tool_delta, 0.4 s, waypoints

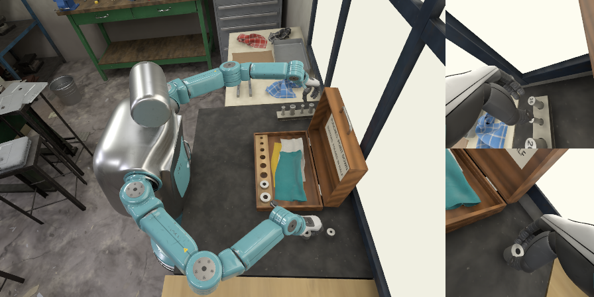R 193 960 365, 0 100 0, 98 0 20, 25, tips 15 26 124, 21 65 125, 4 66 126. L 323 871 994, 0 100 0, -85 0 -52, 36, tips 15 -21 125, 21 -72 126, 4 -72 125. Base. Camera 1005, -9 77 63, 99 12 0

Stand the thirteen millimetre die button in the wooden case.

R512495461500500490485t501516496i500490497m500494498 L500501500500501501499t500500500i500500500m500500500 B500500500
